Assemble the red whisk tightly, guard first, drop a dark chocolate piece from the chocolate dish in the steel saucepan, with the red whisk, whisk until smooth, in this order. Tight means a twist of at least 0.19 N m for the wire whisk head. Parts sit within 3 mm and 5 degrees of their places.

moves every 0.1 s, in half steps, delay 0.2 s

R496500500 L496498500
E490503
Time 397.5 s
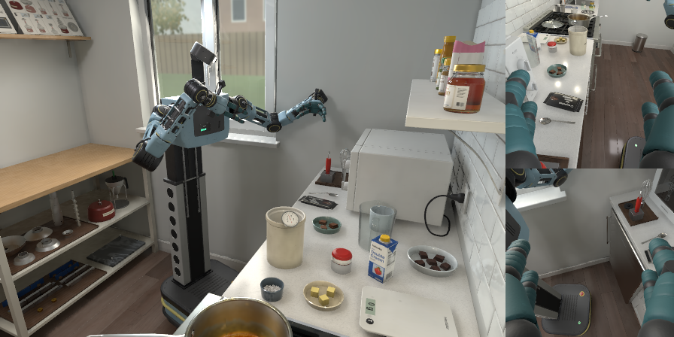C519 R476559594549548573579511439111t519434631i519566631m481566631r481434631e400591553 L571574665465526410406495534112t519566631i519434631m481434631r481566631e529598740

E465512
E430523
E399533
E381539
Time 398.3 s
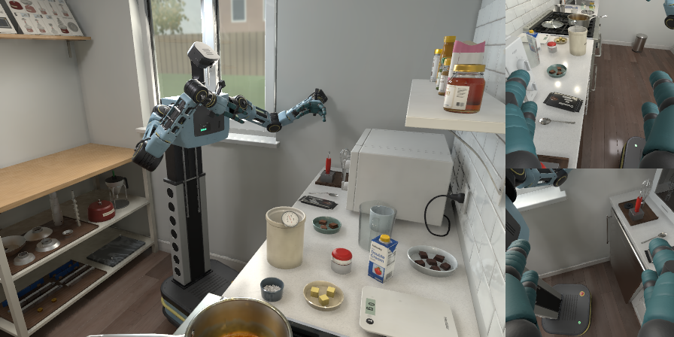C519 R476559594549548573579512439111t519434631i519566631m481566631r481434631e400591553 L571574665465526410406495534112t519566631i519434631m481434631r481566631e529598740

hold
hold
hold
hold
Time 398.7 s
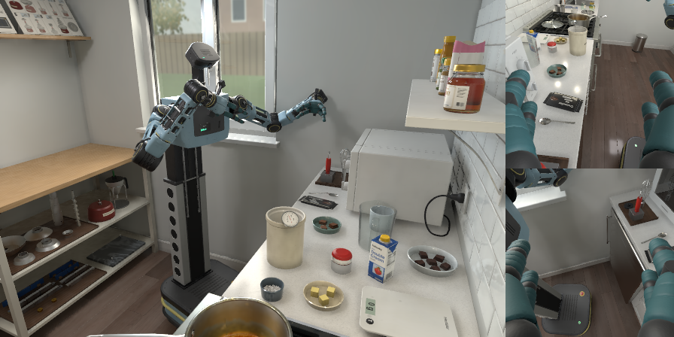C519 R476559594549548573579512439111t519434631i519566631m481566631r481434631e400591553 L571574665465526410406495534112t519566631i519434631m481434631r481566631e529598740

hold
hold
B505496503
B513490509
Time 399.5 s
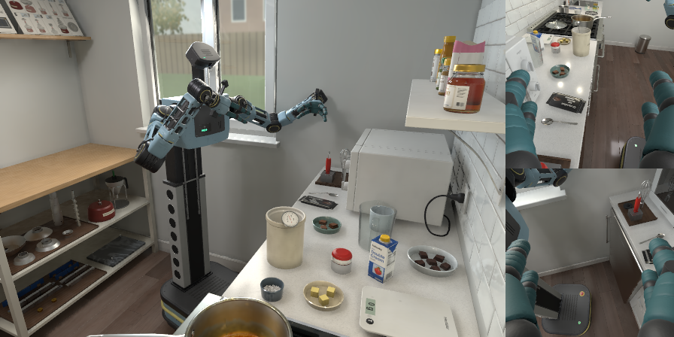C519 R481558587546549574581511443111t519434631i519566631m481566631r481434631e407591542 L572574661469526408405495530112t519566631i519434631m481434631r481566631e528598734

B551461537
R499498503 B554459539
B554459539
B553459538
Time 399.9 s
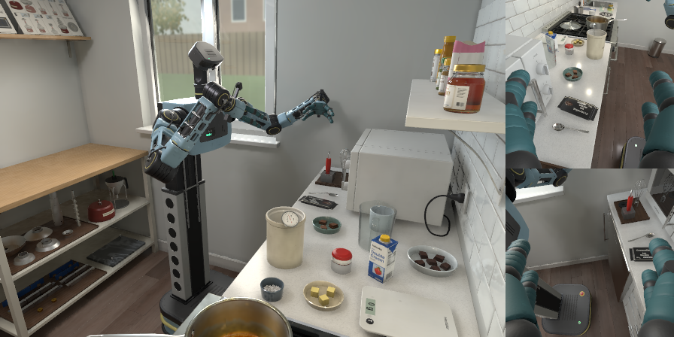C519 R496559567538548579587512452111t519434631i519566631m481566631r481434631e427591515 L579574651479526406402495520112t519566631i519434631m481434631r481566631e527598719

B551461537
B546464534
B540469529
B532474524
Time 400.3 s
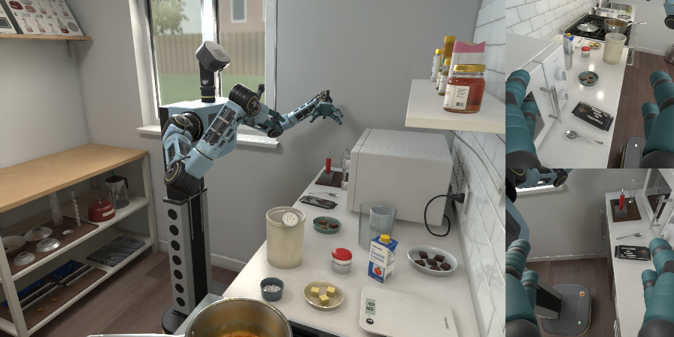C519 R514559546528548583592512462111t519434631i519566631m481566631r481434631e449591490 L587574640490526404401495509112t519566631i519434631m481434631r481566631e527598704

B524481518
B514488511
hold
hold
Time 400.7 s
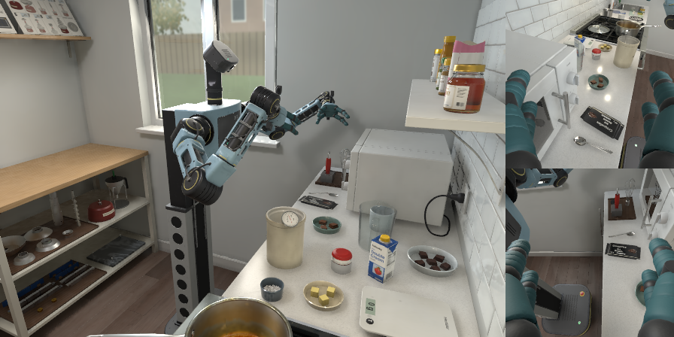C519 R522559540524548584593512466111t519434631i519566631m481566631r481434631e462591479 L591574636494526404400495504112t519566631i519434631m481434631r481566631e527598696

hold
hold
hold
hold
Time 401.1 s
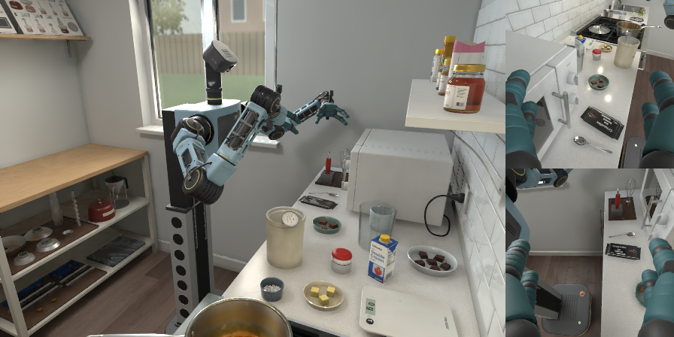C519 R521558541524549584593511466111t519434631i519566631m481566631r481434631e462591479 L590574637494526404400495504112t519566631i519434631m481434631r481566631e527598696

hold
hold
hold
hold
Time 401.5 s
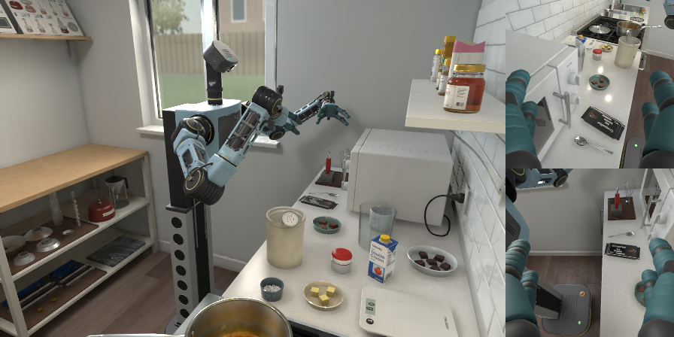C519 R522559540524548584593512466111t519434631i519566631m481566631r481434631e462591479 L590574637494526404400495504112t519566631i519434631m481434631r481566631e527598696

hold
hold
R497494499 L497492499
R496480499e502482499 L496480499e502482499
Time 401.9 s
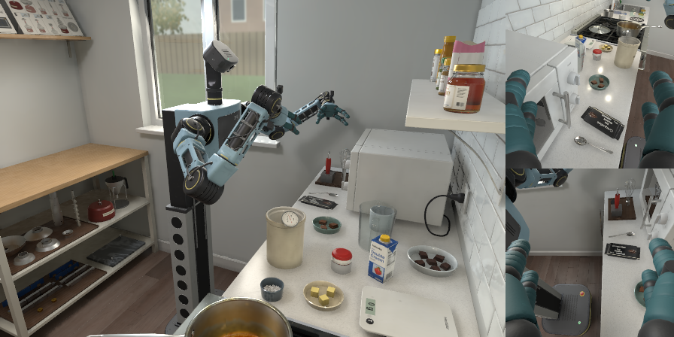C519 R522559540524548584593512466111t519434631i519566631m481566631r481434631e462591479 L590574637494526404400495504112t519566631i519434631m481434631r481566631e527598696

R496462499e503464501 L496462499e502464499
R496444499e504446501 L496444501e502446499
R496432499e506436500 L496432501e504436499
R496432499e504436501 L496430499e504434499
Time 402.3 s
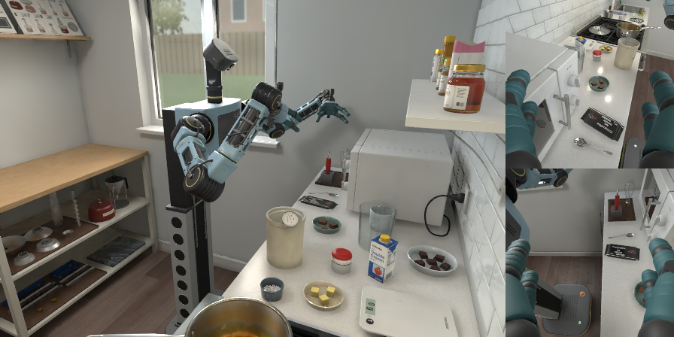C519 R522554540524548584593512466111t519434631i519566631m481566631r481434631e463586478 L590569637494526404400495504112t519566631i519434631m481434631r481566631e528594696

R498432501e504434501 L496430499e504434499
R498436501e502436499 L497434499e502436499
R498438501e500440500 L497438499e502438499
R496444499e498444501 L497444499e500442500
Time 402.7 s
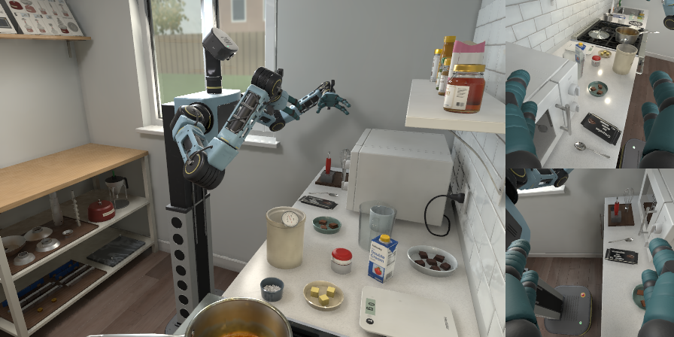C519 R522543541524548584593512466111t519434631i519566631m481566631r481434631e463576479 L590559637494526404400495504112t519566631i519434631m481434631r481566631e528584696

R496454499e494450500 L496454499e497448499
hold
hold
hold
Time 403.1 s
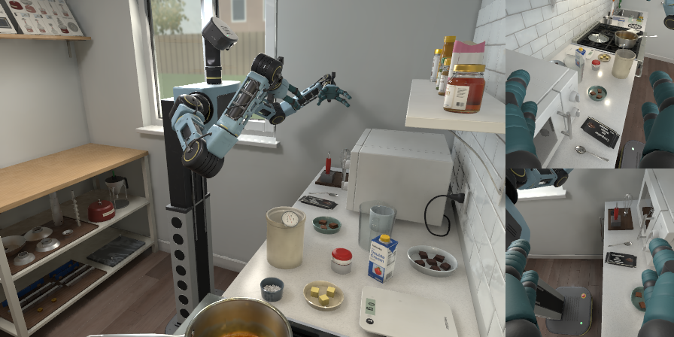C519 R522536541524548584593511466111t519434631i519566631m481566631r481434631e462568478 L590551637494526404400495504112t519566631i519434631m481434631r481566631e527576696

hold
hold
L498514513505490503500t500495500i500505500m500505500r500495500
L497532530512478505500
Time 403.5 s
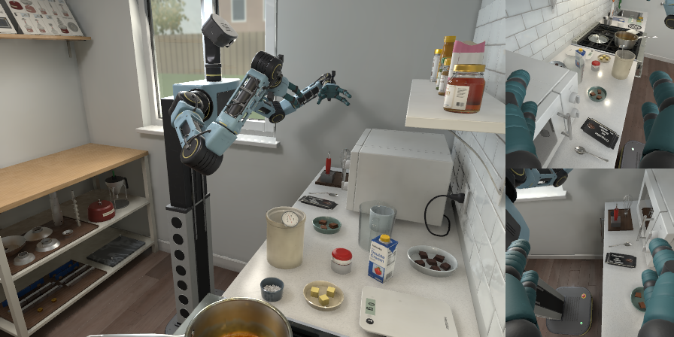C519 R522536541524548584593512466111t519434631i519566631m481566631r481434631e462568478 L590551637494526404400495504112t519566631i519434631m481434631r481566631e527575696

L496562554519462509500t500495500i500505500m500505500r500495500
L496584573527448512500t500496500i500505500m500505500r500495500
L498604587535438516500t500492502i500512503m500512503r500488503
L501614596539432517500t500498500i500502500m500502500r500498500
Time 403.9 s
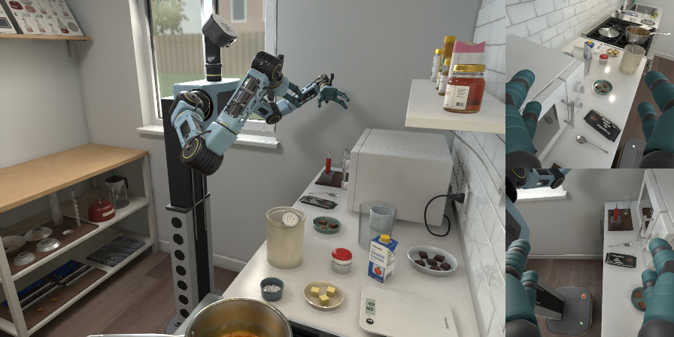C519 R522535541524548584593512466111t519434631i519566631m481566631r481434631e462568478 L591561645512535407402490484102t519559631i519441631m481441631r481559631e520579699

L502620600541428518500t500492501i500513502m500513502r500487502
L501622602542426520500t500503499i500496499m500496499r500504499
L501624602542424520500t500502499i500496499m500496499r500504499
L500622601541424518500
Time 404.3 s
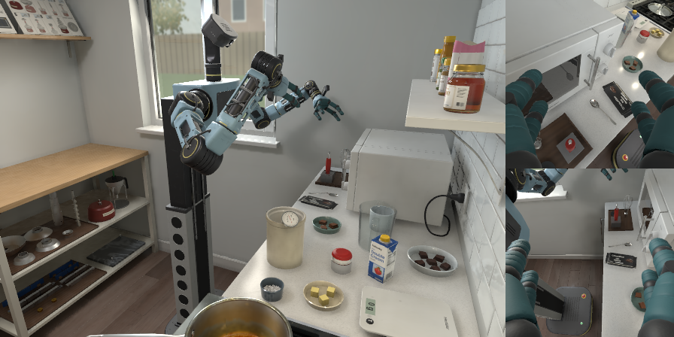C519 R522535541524548584593512466111t519434631i519566631m481566631r481434631e462568478 L592578658536553423414488451089t519554632i519448633m481448633r481551633e505586701

L501616596539428517500
L502606587536434516500t500501500i500499499m500499499r500501499
L501586569530446514500
L501564550522460510500
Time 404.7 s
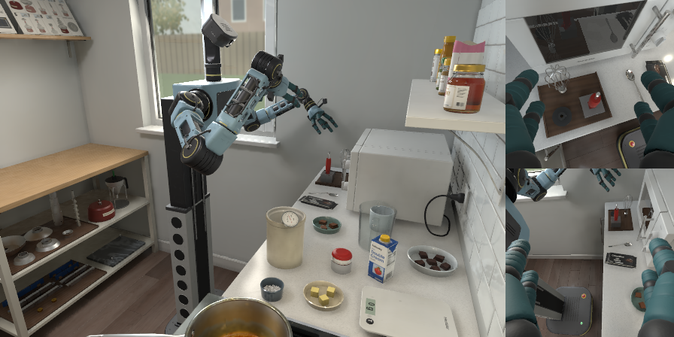C519 R522535541524548584593512466111t519434631i519566631m481566631r481434631e462568478 L593598676555572457443495418100t519558631i519442631m481442631r481558631e493588701

L501538529514476506500
L499520515
hold
hold
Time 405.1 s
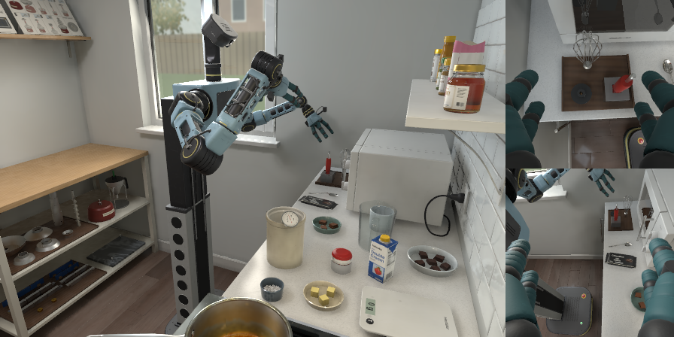C519 R522535541524548584593512466111t519434631i519566631m481566631r481434631e462568478 L594605681557576470455499411100t519558631i519442631m481442631r481558631e490588702

hold
hold
hold
hold
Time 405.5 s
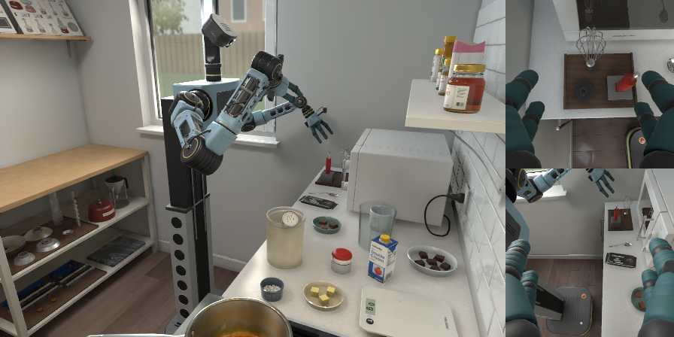C519 R522535541524548584593512466111t519434631i519566631m481566631r481434631e462568478 L594605681557577471455500411100t519558631i519442631m481442631r481558631e490588702

L496496499
hold
hold
hold
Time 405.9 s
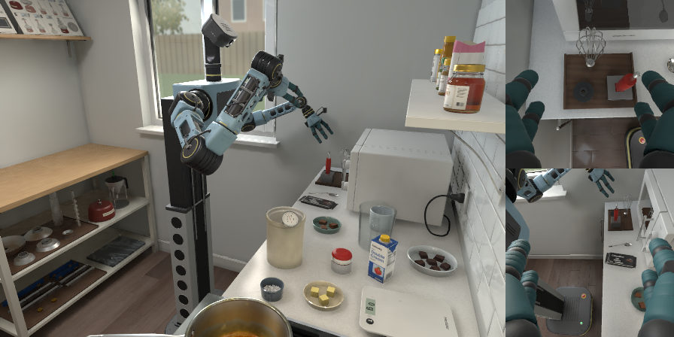C519 R522535541524548584593512466111t519434631i519566631m481566631r481434631e462568478 L593605681557577471455500411100t519558631i519442631m481442631r481558631e490588702

L506518505t500494500i500506500m500506500r500494500
L515540508t500488500i500512500m500512500r500488500
L524570511500502500500i500512500m500512500r500488500e511512488
L531592511t500497501i500505501m500505501r500495501e514518483
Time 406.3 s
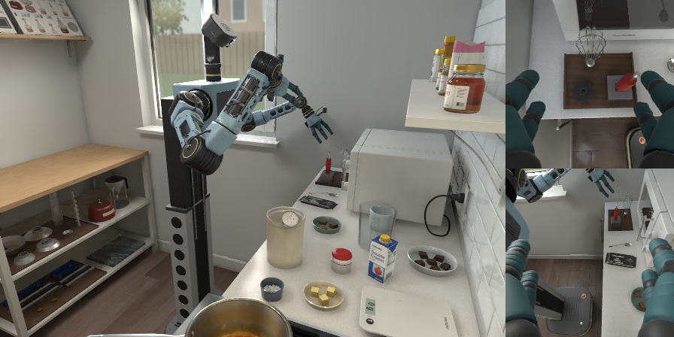C519 R522535540524548584593511466111t519434631i519566631m481566631r481434631e462568478 L594607681557577471455500411090t519553631i519447631m481447631r481553631e490589701

L531612505t500486500i500522499m500522499r500478499e514522479
L529624499502502499500t500495500i500507500m500507500r500493500e516524476
L525624494t500484498i500524497m500524497r500476497e517526474
L520618491t500504500i500493500m500493500r500507500
